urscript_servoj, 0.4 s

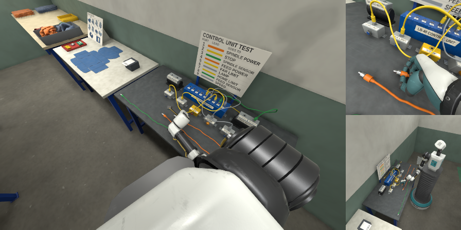R joints -5 6 91 -24 -57 88, 434 -331 4, 36 19 -91, 34 -94 -6, 2, tips 18 35 105, 19 59 107, 6 45 62, -10 42 56, -22 41 51. Torso joints 438. Base. Head -33 55. Camera 52 -43 730, 48 -31 -82, -54 -84 0
servoj([-0.0821, 0.1022, 1.5938, -0.4176, -1.0023, 1.5441])
rq_move(251)
set_thumb([0.018, 0.035, 0.105])
set_index([0.019, 0.059, 0.107])
set_middle([0.006, 0.045, 0.062])
set_ring([-0.010, 0.042, 0.056])
set_little([-0.022, 0.041, 0.051])
set_torso([0.438])
set_base([0.000, 0.000, 0.0000])
set_head([-0.5757, 0.9592])

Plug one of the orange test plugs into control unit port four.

servoj([-0.0825, 0.1065, 1.6351, -0.4034, -1.0403, 1.5244])
rq_move(255)
set_thumb([0.019, 0.044, 0.101])
set_index([0.020, 0.049, 0.102])
set_ring([-0.010, 0.043, 0.055])
set_little([-0.022, 0.042, 0.050])
set_base([0.000, 0.000, -0.0001])
